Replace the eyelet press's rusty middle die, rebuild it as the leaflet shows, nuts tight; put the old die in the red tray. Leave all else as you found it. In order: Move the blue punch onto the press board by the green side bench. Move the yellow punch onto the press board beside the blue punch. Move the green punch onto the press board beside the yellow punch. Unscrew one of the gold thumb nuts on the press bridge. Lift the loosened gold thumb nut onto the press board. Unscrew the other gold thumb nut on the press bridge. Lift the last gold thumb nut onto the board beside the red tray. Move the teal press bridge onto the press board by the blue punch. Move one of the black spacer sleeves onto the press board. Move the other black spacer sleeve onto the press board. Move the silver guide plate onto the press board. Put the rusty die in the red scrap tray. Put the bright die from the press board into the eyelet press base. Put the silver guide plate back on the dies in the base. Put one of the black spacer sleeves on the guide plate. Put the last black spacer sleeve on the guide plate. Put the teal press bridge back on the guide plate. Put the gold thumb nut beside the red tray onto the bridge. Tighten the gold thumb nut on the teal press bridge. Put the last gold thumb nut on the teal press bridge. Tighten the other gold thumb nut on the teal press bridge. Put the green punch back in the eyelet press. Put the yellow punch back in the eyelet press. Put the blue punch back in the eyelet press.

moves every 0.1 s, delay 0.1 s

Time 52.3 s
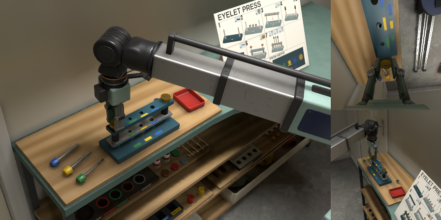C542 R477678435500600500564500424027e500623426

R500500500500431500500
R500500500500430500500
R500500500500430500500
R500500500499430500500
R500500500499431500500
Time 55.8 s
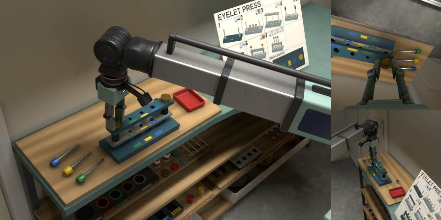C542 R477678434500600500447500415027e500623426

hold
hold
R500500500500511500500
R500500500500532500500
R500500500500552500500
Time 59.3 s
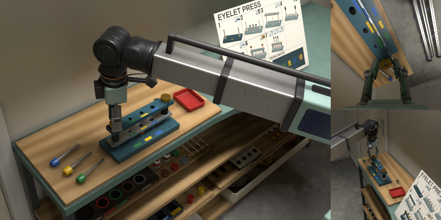C542 R477678434501600500524499403038e500623427

hold
hold
hold
R500500500500500500480
hold
hold
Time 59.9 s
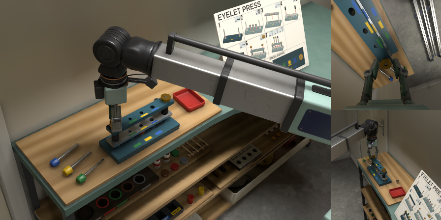C542 R477678434501600500523500403038e500623426

hold
hold
hold
R500500500500496500500
R500500500499478500500
R500500500499457500500
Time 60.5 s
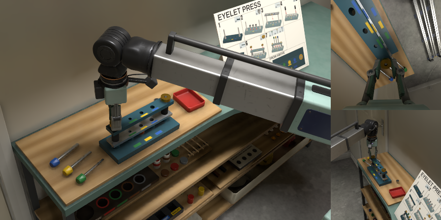C542 R477678434501600500524500403027e500623426

R500500500499441500500
R500500500499434500500
R500500500499432500500
R500500500499431500500
R500500500499430500500
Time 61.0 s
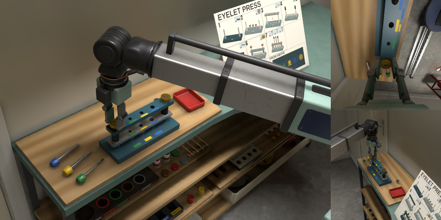C542 R477678435500600501584500445027e500623426

R500500500499430499500
R500500500500430499500
R500500500500431499500
R500500500500431500500
R500500500500430499500
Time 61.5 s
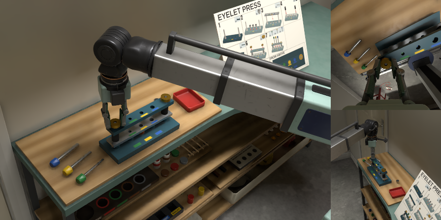C542 R477678435500600500592500539027e500623426

R500500500500430499500
R501500500500430499500
R501500500500430500500
R501500500500430500500
R501500500500430499500
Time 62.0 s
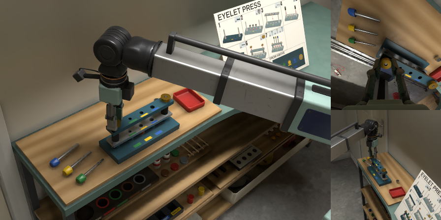C542 R477678434500600500519500598027e500623426

R501500500500431499500
R501500500500431499500
R501500500500430500500
R501500500500430500500
R500500500500430499500
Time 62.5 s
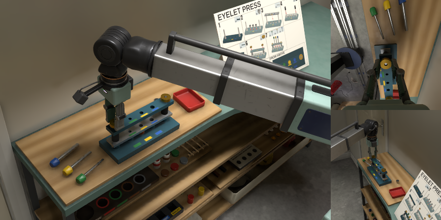C542 R477678434500600500429500570027e500623426

R500499500500430499500
R500499500500430500500
R500499500500430500500
R500499501500431500500
R500499501500431499500
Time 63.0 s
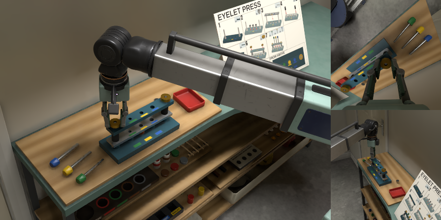C542 R477678434500600500402500479027e500623426

R500499500500434499500
R500499500500452500500
R500500500500473500500
hold
hold
